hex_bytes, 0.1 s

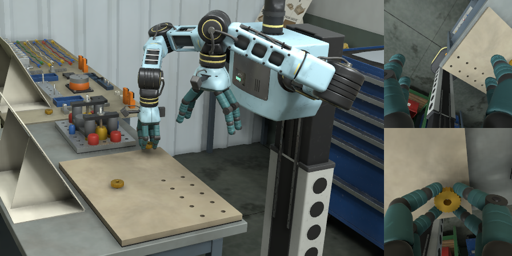R -106 776 1939, 0 100 0, -30 0 95, 13, tips 19 -15 130, 19 14 130, -19 14 130, -19 -15 130. L 63 496 1399, 0 100 0, -88 0 47, 112, tips 19 66 131, 19 -66 131, -19 -66 131, -19 66 131. Base. Camera 831, 2 35 94, 100 -5 0

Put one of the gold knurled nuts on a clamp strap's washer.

83B891717802800710FFF7FF81E8018007DD7FE8007EA7F48008187F2800800800800800800000800800800800800800800800800800800800800800800
